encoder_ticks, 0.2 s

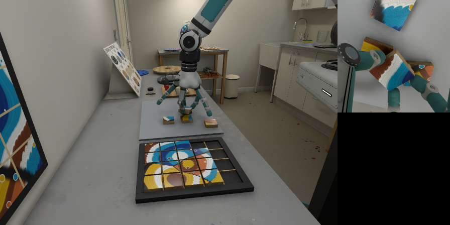R joints 1 31 112 0 33 102, 569 -12 55, 7 -1 -100, -22 -98 -1, 47, tips 0 -31 147, 106 -35 135, 18 26 147, -19 26 147, -106 -35 135. Torso joints 710. Camera 451 714 364, 23 -88 -41, -97 -24 -4
2063,2405,3322,2044,2418,3204,47,0,-31,147,106,-35,135,18,26,147,-19,26,147,-106,-35,135,710

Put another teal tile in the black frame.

2011,2378,3369,2040,2377,2992,32,0,-28,146,106,-34,135,17,22,146,-18,23,146,-105,-34,135,710
